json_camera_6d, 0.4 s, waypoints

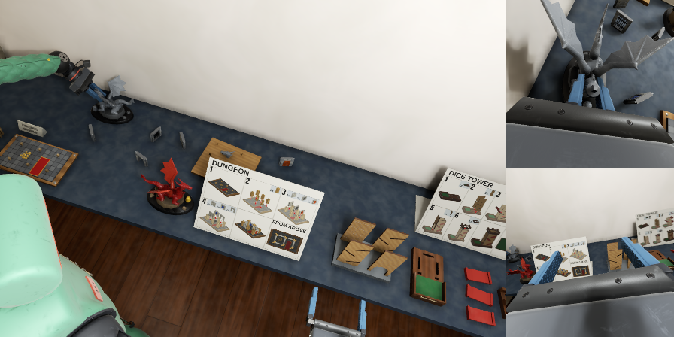R 215 330 997, 24 -73 65, 97 25 -7, 110. L -657 -312 1714, 62 57 54, -16 76 -62, 21. Base. Camera 2187, 13 -57 -81
{"right": {"position": [0.215, 0.330, 0.997], "rotation": [0.108, -0.640, -0.761, 0.966, 0.249, -0.073], "gripper": 0.110}, "left": {"position": [-0.657, -0.312, 1.714], "rotation": [0.766, -0.302, -0.567, -0.160, 0.765, -0.624], "gripper": 0.021}, "base": [0.000, 0.000, 0.000]}

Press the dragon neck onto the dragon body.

{"right": {"position": [0.216, 0.331, 0.996], "rotation": [0.108, -0.639, -0.762, 0.966, 0.249, -0.073], "gripper": 0.110}, "left": {"position": [-0.659, -0.305, 1.724], "rotation": [0.769, -0.303, -0.562, -0.159, 0.762, -0.628], "gripper": 0.000}, "base": [0.000, 0.000, 0.000]}
